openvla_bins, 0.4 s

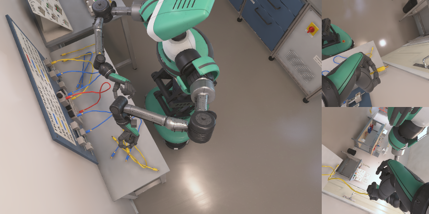R -174 -34 1205, 10 99 -8, 99 -10 1, 14, tips 17 27 107, 18 68 108, 6 44 74, -10 40 66, -21 39 59. L -156 184 1089, -38 89 24, -70 -10 -71, 0, tips 19 -36 106, 19 -52 107, 7 -45 63, -10 -43 56, -22 -42 51. Base. Camera 2209, -2 -36 -93

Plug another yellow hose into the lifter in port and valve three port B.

128 128 128 128 128 128 39 128 128 128 128 128 128 128 128 128 128 128 128 128 128 128 110 104 73 121 158 195 0 128 128 128 128 128 128 128 128 128 128 128 128 128 128 128 128 128 128
